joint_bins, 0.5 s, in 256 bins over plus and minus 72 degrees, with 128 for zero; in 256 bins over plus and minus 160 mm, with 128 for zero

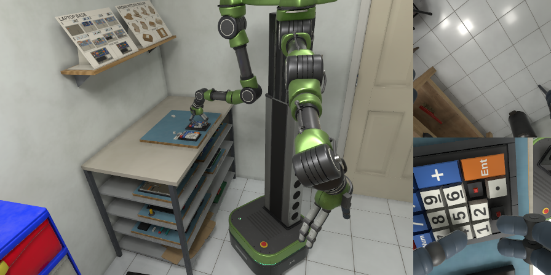R joints 62 -21 109 6 -56 169, 221 -464 48, -8 10 -99, -60 79 13, 26, tips 0 -22 130, 12 21 131, -12 21 131. L joints 50 78 3 -31 -107 -52, 469 760 334, 0 0 -100, -100 0 0, 126, tips 0 75 145, 12 -74 147, -12 -74 147. Torso joints 810. Base. Camera 931 1069 906, -38 -78 -49, -87 48 -10

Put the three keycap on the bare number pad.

115 139 120 132 132 122 54 128 131 126 128 128 128 128 128 128 128 128 127 128 128 128 255 128 128 128 128 128 128 128 128 128 128 128 128 128
